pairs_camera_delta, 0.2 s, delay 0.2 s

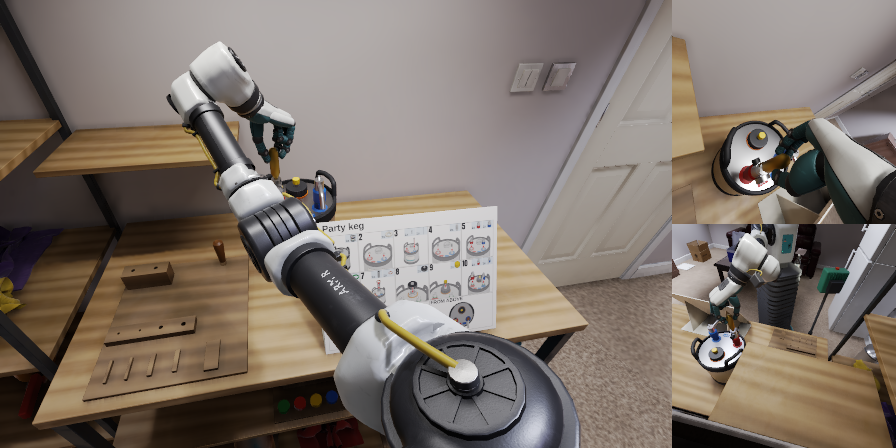R -142 -158 741, -2 78 63, 62 -48 62, 20, tips 15 30 125, 24 65 126, 6 65 126, -11 42 56, -22 42 51. Base. Head -56 38. Camera 699, 2 -78 -63

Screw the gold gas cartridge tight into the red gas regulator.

position x=+1 y=-1 z=+0 rotation rx=+1.2 ry=-38.6 rz=-31.1 grip=+2 thumb thumb_x=+0 thumb_y=+0 thumb_z=+0 index index_x=+0 index_y=+1 index_z=+0 middle middle_x=+0 middle_y=+2 middle_z=+0 ring ring_x=+0 ring_y=-1 ring_z=+3 little little_x=+0 little_y=-1 little_z=+4 | base forward=+0 left=+0 turn_left=+0.0
